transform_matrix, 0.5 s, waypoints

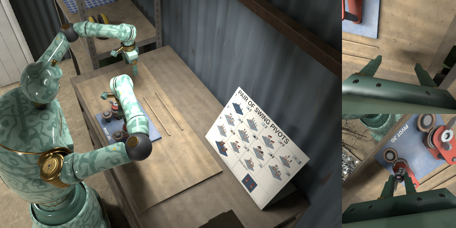R 420 -63 159, -1 0 -100, 43 90 -1, 25. L 563 261 157, 0 0 -100, -4 100 0, 90. Base. Camera 207 -960 1233, 28 59 -75, 90 -44 -1
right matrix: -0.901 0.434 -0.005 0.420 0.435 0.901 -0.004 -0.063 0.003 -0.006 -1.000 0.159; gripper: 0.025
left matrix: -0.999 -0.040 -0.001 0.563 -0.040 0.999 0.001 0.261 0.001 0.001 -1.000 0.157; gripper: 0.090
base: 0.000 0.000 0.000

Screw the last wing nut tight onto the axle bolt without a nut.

right matrix: -0.930 0.367 -0.002 0.421 0.367 0.930 -0.003 -0.056 0.001 -0.004 -1.000 0.147; gripper: 0.000
left matrix: -0.999 -0.039 0.000 0.563 -0.039 0.999 -0.001 0.261 0.000 -0.001 -1.000 0.156
